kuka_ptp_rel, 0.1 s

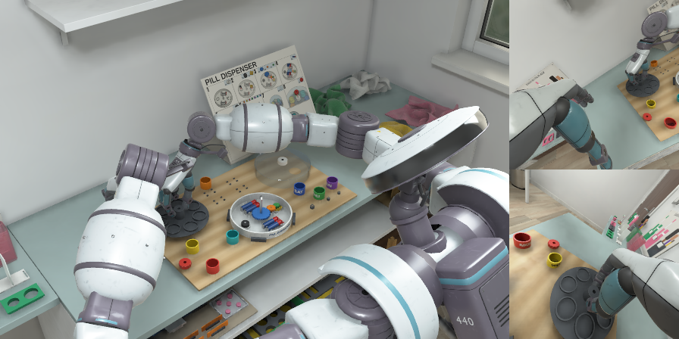R joints 119 16 -81 72 104 -65 -38, 825 145 60, -1 0 -100, 1 100 0, 11, tips 21 35 153, 23 78 155, 9 54 85. L joints 125 81 -59 125 81 -88 43, 614 384 288, 0 0 -100, -100 0 0, 119, tips 22 14 152, 30 -130 154, 6 -130 154. Torso joints 277. Base. Camera -297 808 1147, 61 -52 -59, -65 -76 0

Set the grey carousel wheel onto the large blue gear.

R: PTP_REL {A1 0.68, A2 1.52, A3 0.42, A4 2.19, A5 0.29, A6 -0.61, A7 1.07}
R: GRIP(0.0)
R: SET_index({index_x -0.7, index_y 1.1, index_z 0.8})
R: SET_middle({middle_x 0.0, middle_y -0.1, middle_z -1.2})
L: PTP_REL {A1 0.01, A2 -0.04, A3 0.00, A4 0.03, A5 -0.02, A6 -0.04, A7 0.05}
